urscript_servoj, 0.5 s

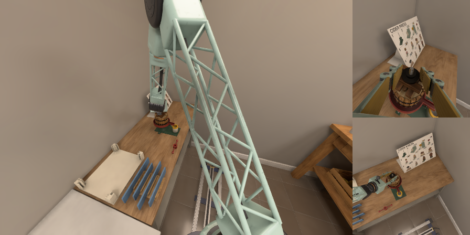R joints -6 38 120 -149 34 -14, 948 3 1060, 79 -21 -58, -26 -97 0, 57. Torso joints 155. Base. Head -20 36. Camera 62 180 1601, 76 -28 -58, -34 -94 0
servoj([-0.1113, 0.6547, 2.0898, -2.5930, 0.5978, -0.2438])
rq_move(173)
set_torso([0.155])
set_base([0.000, 0.000, 0.0000])
set_head([-0.3514, 0.6205])

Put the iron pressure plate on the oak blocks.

servoj([-0.1112, 0.6559, 2.0902, -2.5943, 0.5991, -0.2422])
rq_move(153)
set_base([0.000, 0.000, 0.0002])
